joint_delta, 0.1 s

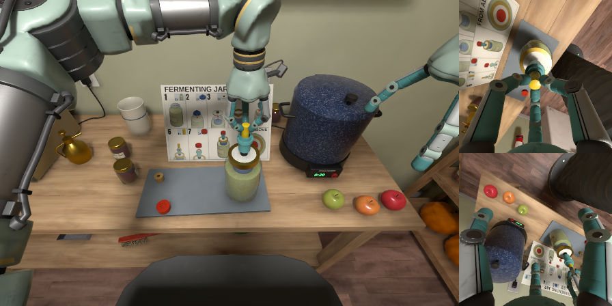R joints 126 61 -88 115 -117 146 91, 356 -319 407, 0 0 -100, 0 100 0, 142, tips 0 -82 147, 71 41 147, -71 41 147. L joints 113 6 -97 81 -101 105 -79, 492 -46 312, 2 -2 -100, -50 -86 1, 15, tips 0 15 146, 15 -8 146, -12 -8 146. Torso joints 462. Base. Camera 106 -3 618, 69 0 -73, -1 -100 0

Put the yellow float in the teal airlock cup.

R500501500500500500499500 L485502496517489483521485t500495498i493504497m507503497 B500500500
